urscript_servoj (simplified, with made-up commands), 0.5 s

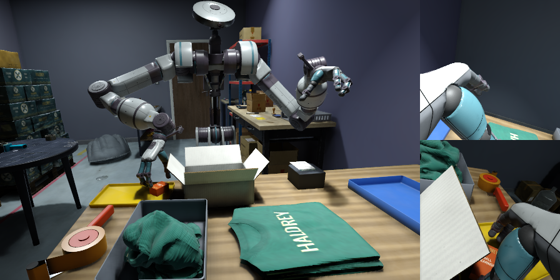R joints 51 66 -76 122 18 -75 114, 551 -318 67, 13 16 -98, 75 -66 0, 85, tips 22 5 153, 30 111 154, 6 111 154. L joints 22 39 6 126 39 -67 62, 660 310 412, 50 -58 -65, -85 -46 -25, 119, tips 21 13 152, 30 -130 154, 6 -130 154. Torso joints 561. Base. Camera 1473 -172 473, -96 8 -26, 9 100 -3
right: servoj([0.8892, 1.1452, -1.3217, 2.1266, 0.3154, -1.3108, 1.9902])
right: rq_move(72)
right: set_thumb([0.022, 0.005, 0.153])
right: set_index([0.030, 0.111, 0.154])
right: set_middle([0.006, 0.111, 0.154])
left: servoj([0.3904, 0.6788, 0.1025, 2.2074, 0.6857, -1.1617, 1.0823])
left: rq_move(0)
left: set_thumb([0.021, 0.013, 0.152])
left: set_index([0.030, -0.130, 0.154])
left: set_middle([0.006, -0.130, 0.154])
set_torso([0.561])
set_base([0.000, 0.000, 0.0000])

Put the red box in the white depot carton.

right: servoj([0.8433, 1.1159, -1.3308, 2.0687, 0.2613, -1.2697, 2.0106])
right: rq_move(97)
right: set_thumb([0.022, 0.011, 0.153])
right: set_index([0.030, 0.103, 0.154])
right: set_middle([0.006, 0.105, 0.154])
left: servoj([0.3899, 0.6789, 0.1033, 2.2079, 0.6863, -1.1615, 1.0822])
set_base([0.000, 0.000, -0.0001])
